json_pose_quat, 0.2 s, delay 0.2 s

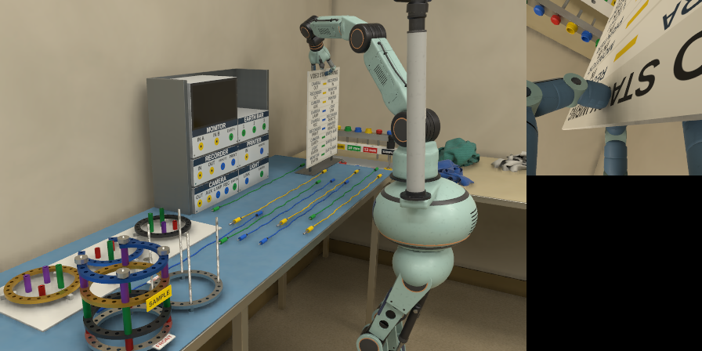R 505 -440 425, -1 -59 -81, 100 0 -1, 1, tips 0 -11 133, 5 5 132, -5 5 132. Base. Camera -363 1648 606, 47 -84 -28, -87 -49 0
{"arm": {"position": [0.505, -0.440, 0.425], "rotation": [0.215, 0.671, 0.674, -0.223], "gripper": 0.001, "thumb": [0.000, -0.011, 0.133], "index": [0.005, 0.005, 0.132], "middle": [-0.005, 0.005, 0.132]}, "base": [0.000, 0.000, 0.000]}

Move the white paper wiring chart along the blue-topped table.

{"arm": {"position": [0.500, -0.439, 0.424], "rotation": [0.213, 0.670, 0.675, -0.223], "gripper": 0.014, "thumb": [0.000, 0.008, 0.117], "index": [-0.016, -0.010, 0.107], "middle": [0.016, -0.010, 0.107]}}
